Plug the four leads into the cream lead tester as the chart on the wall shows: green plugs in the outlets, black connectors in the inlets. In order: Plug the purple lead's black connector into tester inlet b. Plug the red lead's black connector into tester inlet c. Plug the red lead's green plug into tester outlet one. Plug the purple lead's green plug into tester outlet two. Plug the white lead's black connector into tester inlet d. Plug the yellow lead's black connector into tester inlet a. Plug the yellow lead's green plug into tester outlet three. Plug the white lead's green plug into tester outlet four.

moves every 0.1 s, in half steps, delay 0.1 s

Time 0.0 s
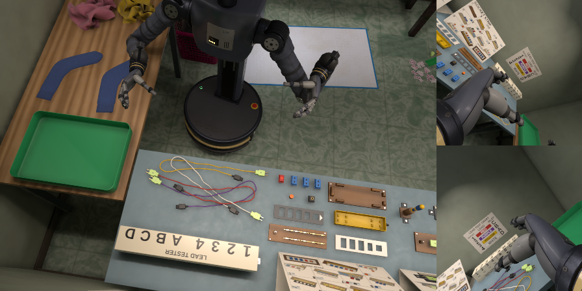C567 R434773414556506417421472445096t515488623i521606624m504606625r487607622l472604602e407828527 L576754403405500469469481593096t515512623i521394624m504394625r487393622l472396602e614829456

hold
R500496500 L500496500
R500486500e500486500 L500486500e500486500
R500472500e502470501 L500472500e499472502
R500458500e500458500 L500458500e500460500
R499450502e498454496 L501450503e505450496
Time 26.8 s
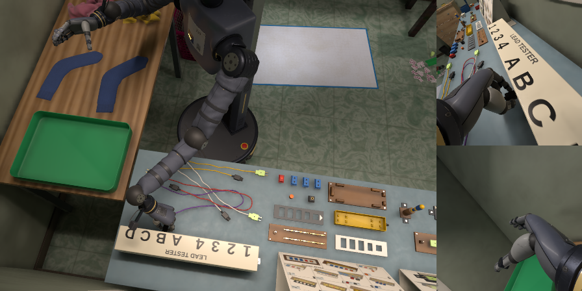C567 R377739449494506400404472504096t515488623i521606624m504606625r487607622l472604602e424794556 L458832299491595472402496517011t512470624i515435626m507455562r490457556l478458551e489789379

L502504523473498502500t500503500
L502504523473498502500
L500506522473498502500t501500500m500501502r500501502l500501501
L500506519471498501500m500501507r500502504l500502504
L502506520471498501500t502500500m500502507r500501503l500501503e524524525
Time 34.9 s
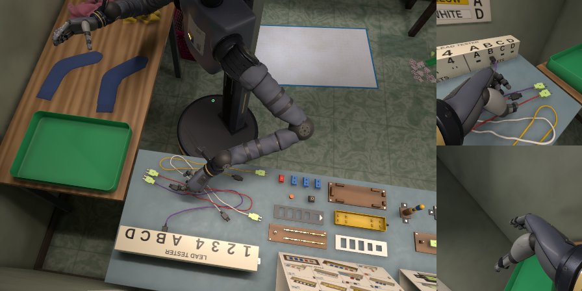C567 R377739450494506400404472504096t515488623i521606624m504606625r487607622l472604602e424793556 L474825347441576526540499592022t515479624i515427625m506457574r490460566l479461560e587771382

hold
L492508497t500499500
L483518494498500499500t501493499i501506499m500500499r500500499l500500499e484516492
L474528488t500498500i500503500m500499500r499500500l501500500e475528491
L470536488498498499500t500494499i500505499e468536494
L471544489t501487497i501512497m500500497r500499498l500500498
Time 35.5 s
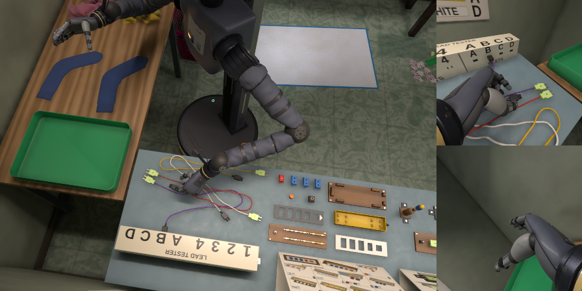C567 R377739450494506400404472505096t515488623i521606624m504606625r487607622l472604602e424793556 L470829345441577526540500592017t515475624i516431625m506456574r490460565l479461559e584774380

L478548493t500498500i500502500m500500501r501500500l500501500
L488546497t499505501i499496501m500500501r500500501l500500501
L496538500t499509502
L498526499
L500516500
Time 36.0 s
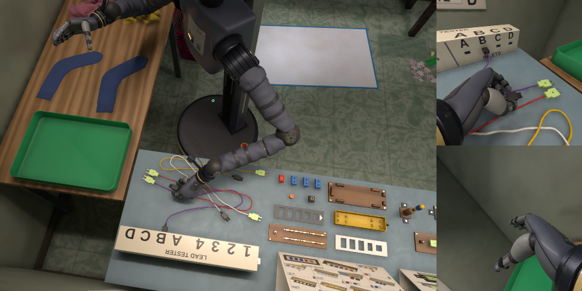C567 R377739450494506400404472504096t515488623i521606624m504606625r487607622l472604602e424793556 L466841344441577525540500592016t515475624i515431625m506456574r490460566l479461560e577783381

hold
L500502500
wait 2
Lt500495500i500502500
Li500503500
Lt500495500
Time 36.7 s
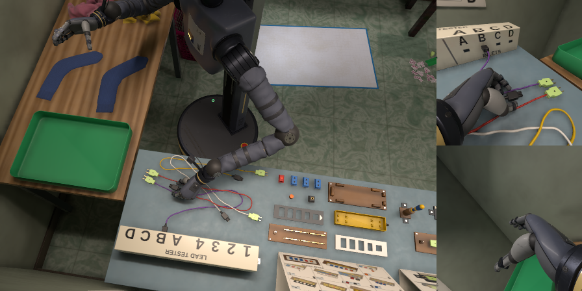C567 R377739450494506400404472504096t515488623i521606624m504606625r487607622l472604602e424793556 L466842344441577525539500592017t515475624i515431625m506456574r490460566l479461560e576784382

Lt500495500i500503500
Li500503500
Lt500496500i500503500
Lt500498500i500504500
Lt500496499i500503499l500500499
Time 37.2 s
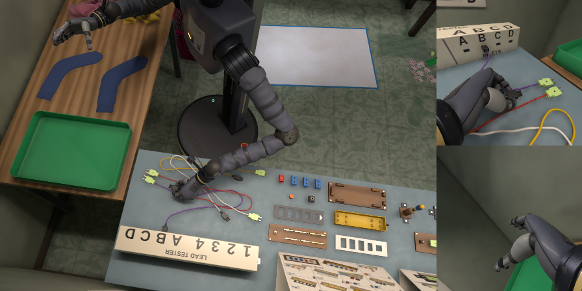C567 R377739450494506400404472504096t515488623i521606624m504606625r487607622l472604602e424793556 L466842344441577525539500592008t515469625i515434625m506456574r490460566l479461560e576784382

Lt501488496i501510497m500500497r500500497l500500497
Lt502481493i503517494l501500497
Lt502481493i503518494m500500497r500500497
Li503519494m500500497r500500497l501499497
Lm500500497
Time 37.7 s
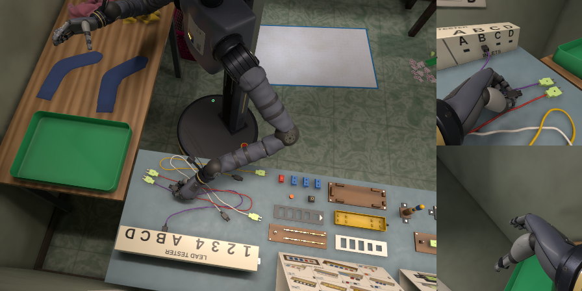C567 R377739450494506400404472504096t515488623i521606624m504606625r487607622l472604602e424793556 L466842344441577525539500592005t515466624i515436625m506456571r490460563l479461557e576784382

Lm500500497r500500497
Lm500500497r500499497l500500498
L500498500
L500484500499500502500m500500497r500499497l500500498
L501468498501498503500
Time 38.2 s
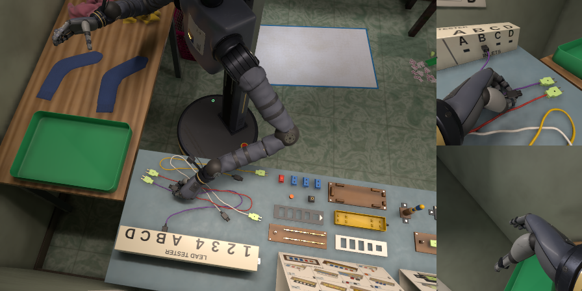C567 R377739450494506400404472504096t515488623i521606624m504606625r487607622l472604602e424793556 L466842344441577525539500592005t515466624i515436625m507456567r490459559l479460554e576784382

L500448496504492512500m500500497r500499498l500499498
L497438493507486519500
L494448491508478521500
L491464487506472520500m500499499r500499499l500499499
L488482485504466512500
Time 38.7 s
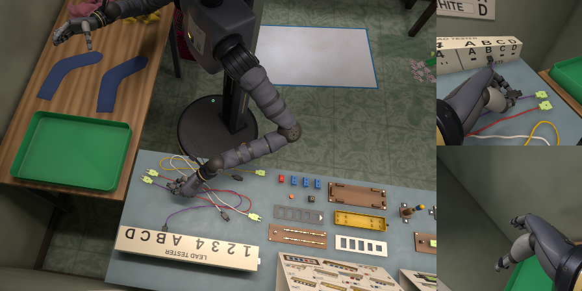C567 R377739449494506400404472504096t515488623i521606624m504606625r487607622l472604602e424793556 L465829342430568521530500595005t515466624i515436625m507456563r490458557l478459551e579785387

L485494483502462504500
L484500485500462500500e429578578
L484502485501462498500e422566571
L484502485501460498500e415558567
L483502486501460498500e412550560
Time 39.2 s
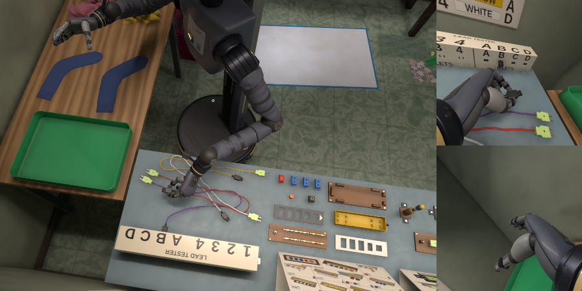C567 R377739450494506400404472504096t515488623i521606624m504606625r487607622l472604602e424793556 L461827337424564498497499600006t515466624i515436625m507455563r490457556l478458551e564805407

L483502486501462498500e422536540
L484502485501462498500e434522517
L484502485501462498500e443514499
L482500484501462498500e446510487
L482500484501462498500e447506478
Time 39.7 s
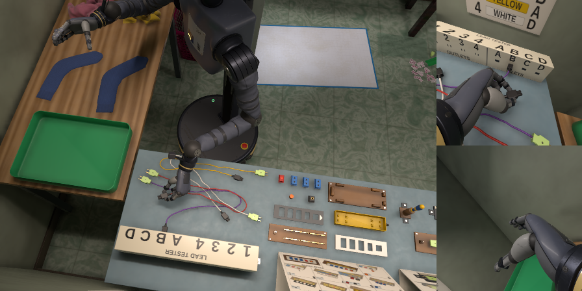C567 R377739450494506400404472505096t515488623i521606624m504606625r487607622l472604602e424793556 L457828332430566472462498592006t515466624i515436625m507455563r490457556l478458551e545814416

L483502482501462498500e448502469
L483502482501460498500e450500463
L483500482501460498500e447496457
L482500484501462498500e445492456
L482502484501462498500e443488452
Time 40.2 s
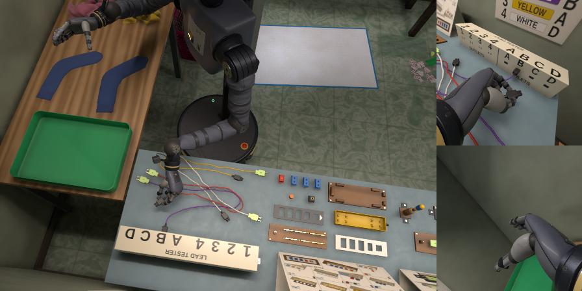C567 R377739450494506400404472505096t515488623i521606624m504606625r487607622l472604602e424794556 L453828327445567450431497573006t515466624i515436625m507455563r490457556l478458551e531814408

L481502481501462498500e437484457
L481502481501462498500e431482463
L480500483501462498500t501483494i503519493e428478468
L480500483503462499500e422476477
L480500483503462499500
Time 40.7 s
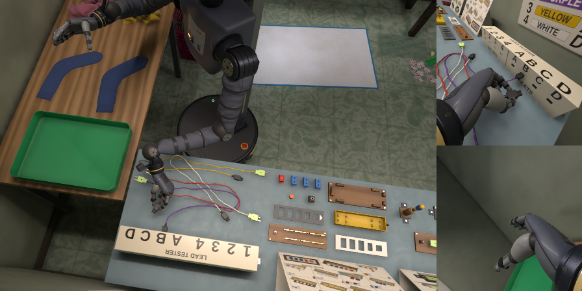C567 R377739450494506400404472505096t515488623i521606624m504606625r487607622l472604602e424793556 L448829322466567434410498544006t515466624i515436625m507455563r490457556l478458551e513810397

L481502481503462499500
L483508478508468498500
L486512474515476495500
L491514466517486496500
L493512460515496498500
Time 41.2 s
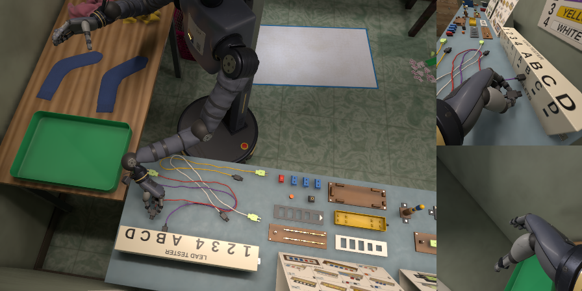C567 R377739450494506400404472505096t515488623i521606624m504606625r487607622l472604602e424793556 L445830316489572431401499514006t513466624i515436625m507455563r490457556l478458551e493801393

L497508465510500499500
L498502477
L499500490
hold
hold
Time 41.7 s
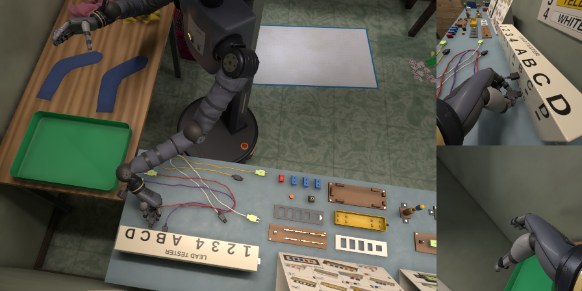C567 R377739449494506400404472504096t515488623i521606624m504606625r487607622l472604602e424793556 L443832309491577437401499512006t513466624i515436625m507455563r490457556l478458551e487795388

Lt504483494
hold
hold
L500500500
hold
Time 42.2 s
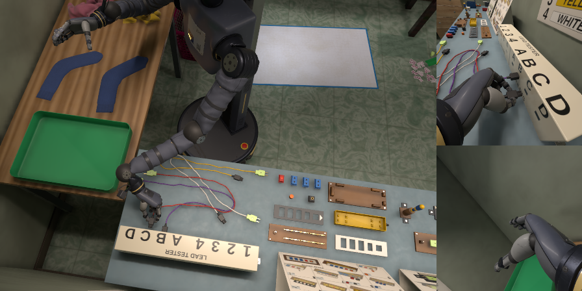C567 R377739450494506400404472504096t515488623i521606624m504606625r487607622l472604602e424793556 L443832309491577437401499512006t514466624i515436625m507455563r490457556l478458551e487795388

hold
hold
L499498494498496503500
L496498491497494505500
L496498491
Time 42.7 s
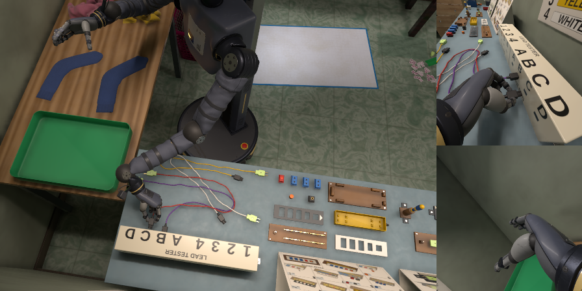C567 R377739450494506400404472504096t515488623i521606624m504606625r487607622l472604602e424793556 L443832308491576436401497511006t514466624i515436625m507455563r490457556l478458551e487795388

L498500492
L501498491
L501500491
L499500490
L498500492
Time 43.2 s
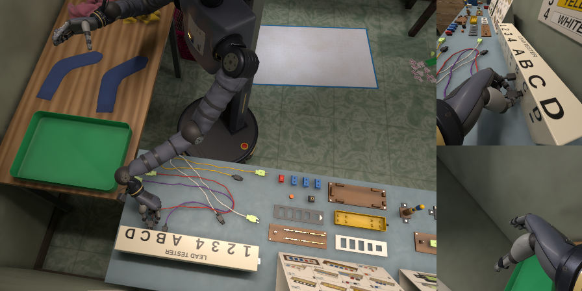C567 R377739450494506400404472504096t515488623i521606624m504606625r487607622l472604602e424793556 L443832305491576435401497510006t514466624i515436625m507455563r490457556l478458551e485793386

L499500494
hold
hold
hold
hold
L499500494
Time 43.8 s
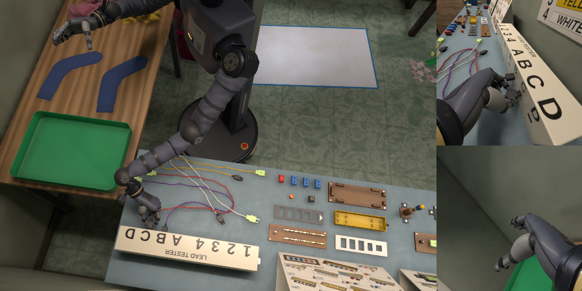C567 R377739450494506400404472504096t515488623i521606624m504606625r487607622l472604602e424793556 L443832305491576435401497510006t514466624i515436625m507455563r490457556l478458551e485792386

L499500490
L499500487
L498500485
L496500483t505483494
L498502485
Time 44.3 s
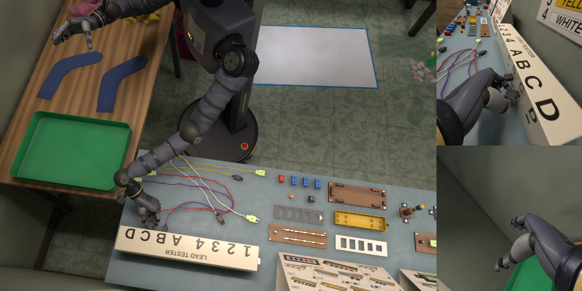C567 R377738450494505400404472505096t515488623i521606624m504606625r487607622l472604602e424793556 L442832303491576436401497510006t513466624i515436625m507455563r490457556l478458551e484791385

L499502487499500502500
Lt506484495
hold
hold
L497502493t504492498i502510498
L499502497t500499500i500500501
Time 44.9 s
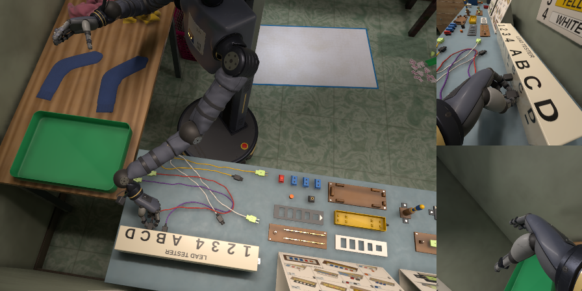C567 R377738450494505400404472505096t515488623i521606624m504606625r487607622l472604602e424793556 L442832303491576436401496509005t513466623i515436625m507455563r490457556l478458551e484790384

Lt500501500i500499500
L498502499t500503500i500498500
L502502511501504498500i500499499
L504504527500506496500
L507506530502506494500
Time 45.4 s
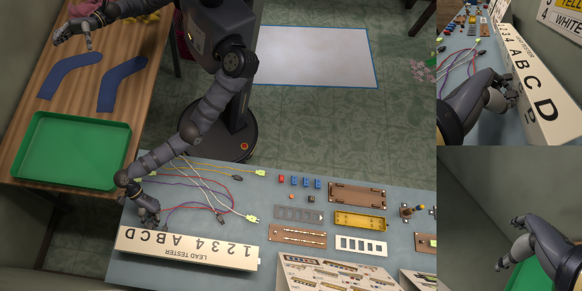C567 R377739449494506400404472504096t515488623i521606624m504606625r487607622l472604602e424793556 L442832303491576436401497510010t512468624i515432625m507455563r490457556l478458551e485791385

L504504527502506497500
L502502515501504498500t500502500m500500501r500500501l500500501
Lt501504500i500501500m500501505r500500503l501502504
Lt502504500m500501506r500501504l500501503
Lt502503501m500500506r500502507l500501504
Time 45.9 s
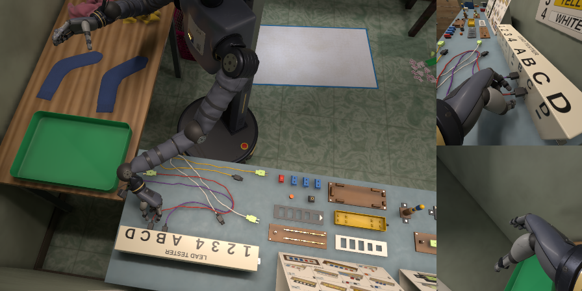C567 R377739450494506400404472504096t515488623i521606624m504606625r487607622l472604602e424793556 L443833309490577437401499515012t513471624i515432625m507455564r490458557l478459552e488796389

Lt502497501i500503501m499500508r500502508l501502506
Lr500501506
Lt500495500i500505500
Lt500495500i501507500m500500501l500500501
Lt500495500i501507500
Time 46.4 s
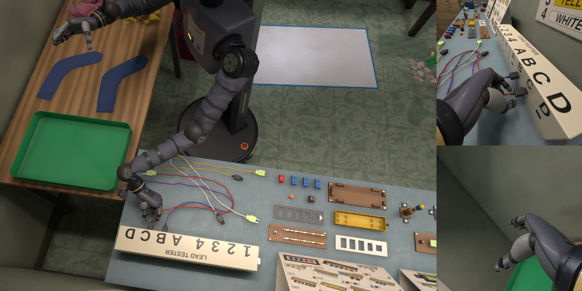C567 R377739450494506400404472504096t515488623i521606624m504606625r487607622l472604602e424793556 L443833309490577437401499514009t515469625i515435626m506456574r490460566l479461559e488796388

Lt500495500i501506500
Lt500495500i500500499
Lt500495500
Lt500495500
Lt500495500
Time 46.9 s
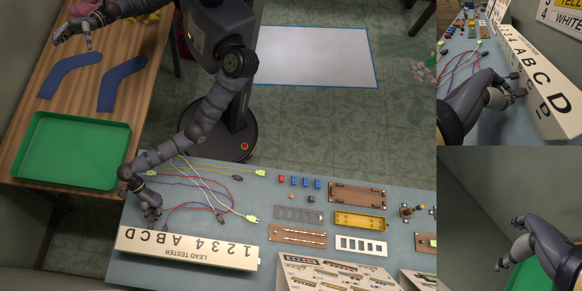C567 R377739450494506400404472504096t515488623i521606624m504606625r487607622l472604602e424793556 L443833309490577437401499514000t515462625i516440625m506456574r490460566l479461560e488796389

Lt501494498i501507499m500500499r500500499
Lt501487494i502516495m500500497r500500497l500499498
Lt502480490i504523490l501500497
Lt502478490i504523490m500500497r500500497l501499497
Li504522491m500500497r500500497l501499497
